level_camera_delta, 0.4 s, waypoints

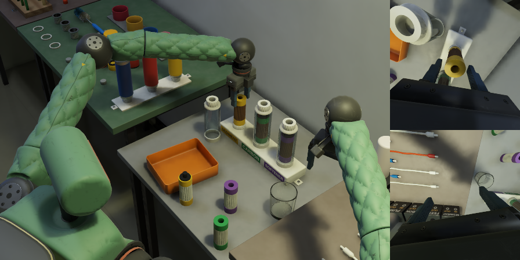R 346 1059 1053, 0 100 0, -81 0 58, 110. L 141 1221 1604, 0 100 0, 71 0 70, 60. Camera 1292, -1 65 76, 100 2 0

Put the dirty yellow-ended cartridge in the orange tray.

R500500500 L500500499500500500471
